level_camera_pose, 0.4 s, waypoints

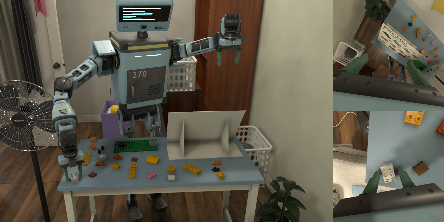R -454 809 1142, 0 100 0, 88 0 48, 52. L 329 316 1466, 0 100 0, -89 0 -46, 110. Base. Camera 828, 0 38 93, 100 0 0
R387702536500600500588500548052 L582579616500600500411500454110 B500500500

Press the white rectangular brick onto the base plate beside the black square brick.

R387702536500600500588500548004
